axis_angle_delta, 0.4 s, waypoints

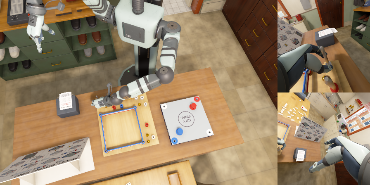R 520 -217 534, 0 0 -100, 100 0 0, 61, tips 13 -11 103, 13 89 104, 5 36 63, -8 34 55. L 548 -68 80, -35 -40 -85, -75 66 0, 34, tips 13 -16 104, 20 -62 106, 6 -63 105, -8 -34 55. Base. Camera 829 333 1137, -37 -16 -92, -38 92 -1

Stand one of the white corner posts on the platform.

right position: 0.0 0.0 0.0; rotation: -0.05 -1.00 -0.05 0.1; gripper: 6.1; thumb: 0.0 0.0 0.0; index: 0.0 0.0 0.0; middle: 0.0 0.1 0.1; ring: 0.0 0.0 0.0
left position: -0.1 0.1 -3.0; rotation: 0.24 -0.87 0.43 0.2; gripper: 3.4; thumb: 0.0 0.0 0.0; index: 0.0 0.0 0.0; middle: 0.0 0.0 0.0; ring: -0.1 0.0 0.0
base: 0.0 0.0 0.0
